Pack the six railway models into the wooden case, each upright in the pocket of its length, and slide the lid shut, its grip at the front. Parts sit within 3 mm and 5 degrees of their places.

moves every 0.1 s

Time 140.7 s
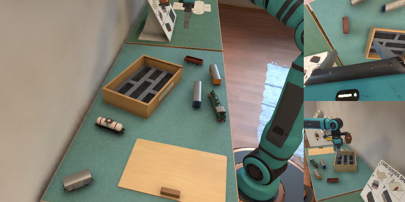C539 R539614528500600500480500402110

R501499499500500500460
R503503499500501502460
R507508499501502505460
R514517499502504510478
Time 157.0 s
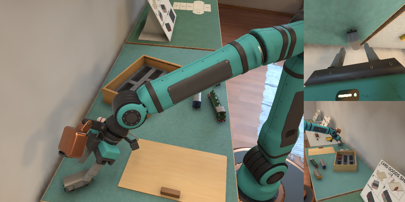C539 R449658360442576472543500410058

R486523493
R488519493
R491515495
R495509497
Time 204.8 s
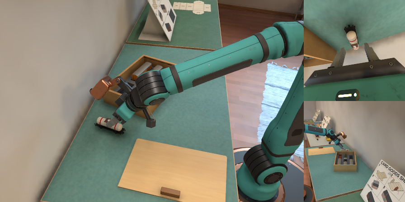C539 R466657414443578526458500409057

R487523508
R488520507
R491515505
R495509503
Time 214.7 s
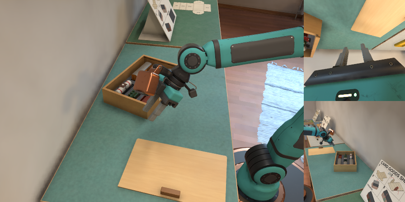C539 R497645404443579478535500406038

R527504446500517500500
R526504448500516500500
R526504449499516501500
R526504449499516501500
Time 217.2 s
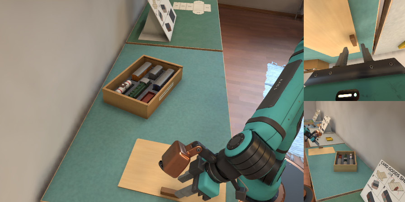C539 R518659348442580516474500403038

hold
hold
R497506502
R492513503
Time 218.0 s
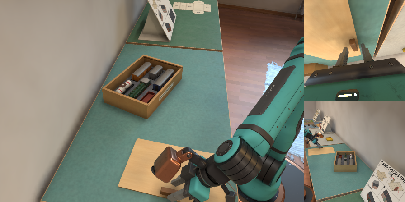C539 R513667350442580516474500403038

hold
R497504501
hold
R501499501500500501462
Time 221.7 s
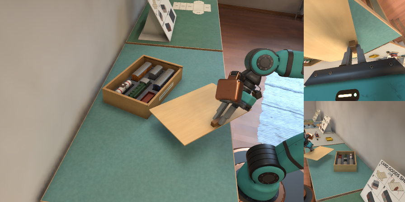C539 R555649404449579465557500418015

R511500524501490500500
R511500525501490499500
R511501527501489499500
R511501528501489499500
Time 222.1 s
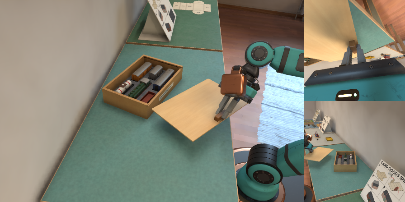C539 R559649411453579460566500425015

R511501529501489499500
R511501532501487499500
R511501537501486499500
R510502541501484499500
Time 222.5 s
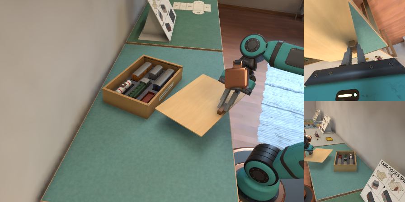C539 R563649421459579454575501434015

R505504546501484499500
R498507548500484499500
R490508542500488499500
R484508531
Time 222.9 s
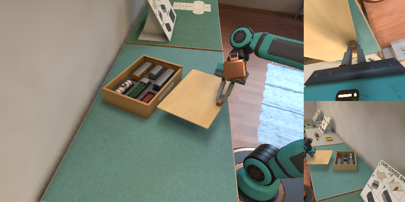C539 R563651435467579448585501448015

R483507519
R485505512501499500500
R490502507
hold
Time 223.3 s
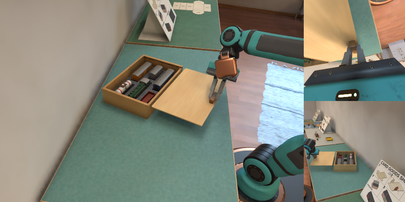C539 R558653440469580448587500450015

hold
hold
hold
R499499501
R496499502
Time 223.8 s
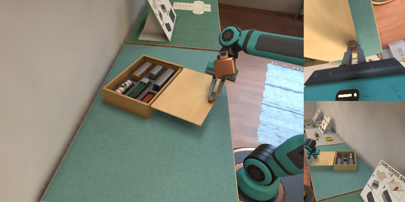C539 R557653440469580448587501450015

R494499503499499501500
R493499504
R493499505
R492499505
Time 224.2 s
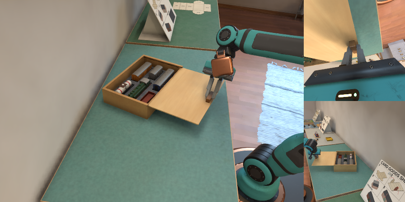C539 R555653441469579447587501451015

R491499506
R491499505
R494499504
hold
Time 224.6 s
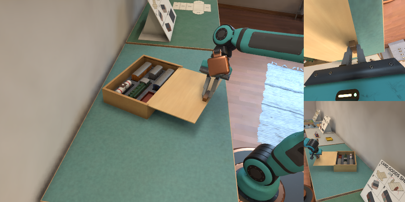C539 R552653443469579447587501451015

R499498501
hold
hold
hold
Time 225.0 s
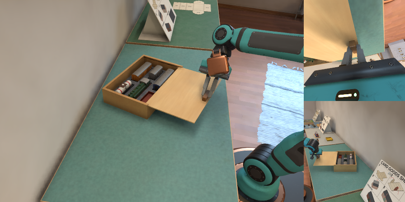C539 R552653443470579447587500451015

R491499506
R480499512
R466499519
R458499523
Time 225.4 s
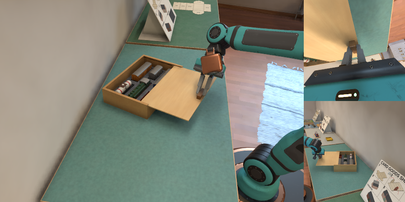C539 R546653447470579447587500451015

R454499525
R452499526
R452499527
R452499527
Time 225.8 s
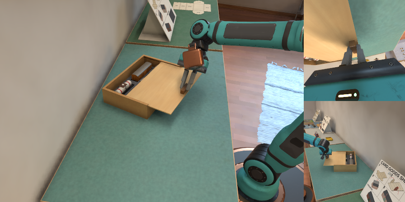C539 R530653455470579447587500451015

R453499526
R455499525
R462499521
R471499517
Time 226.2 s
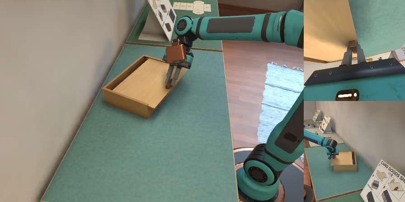C539 R517653463470579447587500451015

R480499512
R486499508
R492499505
hold
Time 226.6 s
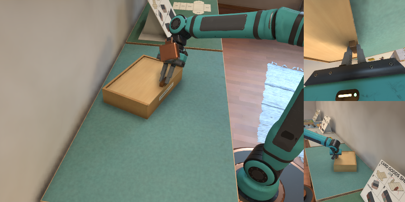C539 R512653466470579447587500451015

R500499501
hold
hold
R501499500
hold
hold
hold
R501499500500500500512
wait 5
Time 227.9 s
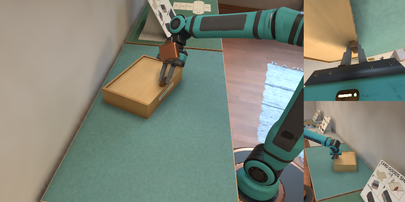C539 R512653466470579447587500451027

hold
hold
R502496500500500500518
R502489503
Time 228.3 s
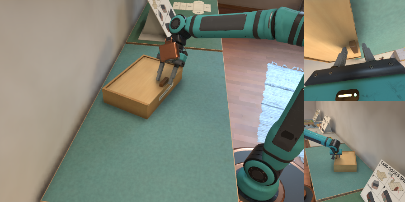C539 R512653466470579447587500451045

R504479507
R506468510
R508460513
R510456515
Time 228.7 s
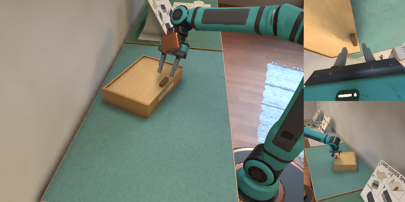C539 R514643470470579447587500451045

R510454517
R511455517
R510459516
R508466513
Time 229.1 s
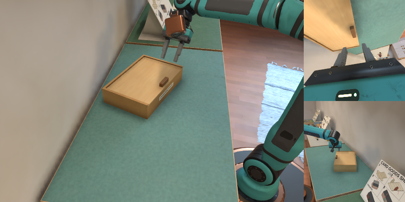C539 R517630475470579447587500451045

R506475509
R504485505
hold
hold
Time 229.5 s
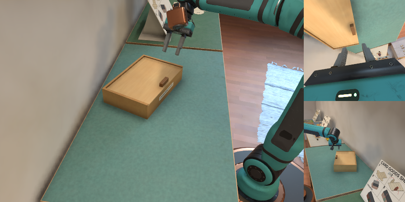C539 R518625477470579447587500451045

R501498499
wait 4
R500499498
hold
hold
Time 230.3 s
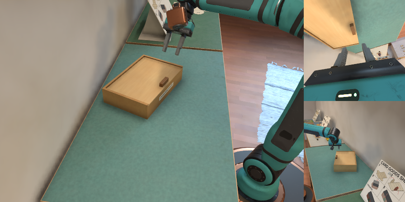C539 R518625477470579447587500451045

hold
hold
hold
hold
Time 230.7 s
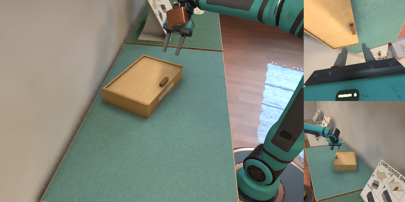C539 R518625477470579447587500451045

hold
hold
hold
hold
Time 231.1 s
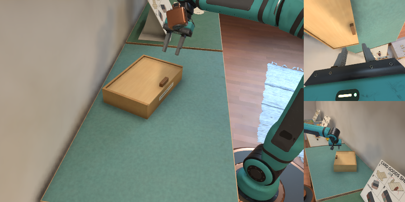C539 R518625477470579447587500451045

done
